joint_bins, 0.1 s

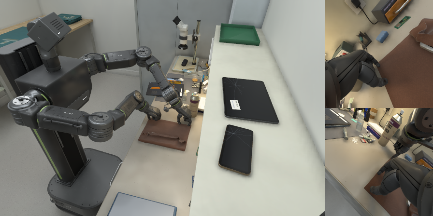R joints 84 -4 -102 90 -135 66 -86, 461 195 763, -3 17 -98, 96 29 2, 24, tips 13 14 105, 13 65 105, 5 37 62, -8 34 56, -18 33 50. L joints 96 40 -116 87 60 -46 65, 636 207 763, 0 0 -100, -100 -1 0, 24, tips 13 -14 105, 12 -65 105, 5 -36 62, -8 -34 55, -18 -33 50. Torso joints 571. Base. Camera 775 -613 1525, -25 75 -62, 95 32 1

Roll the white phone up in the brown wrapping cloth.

128 128 128 128 128 128 127 76 128 128 128 128 128 128 128 128 128 128 128 128 128 128 128 128 128 128 128 128 128 128 77 128 128 128 128 128 128 128 128 128 128 128 128 128 128 128 128 128 128 128
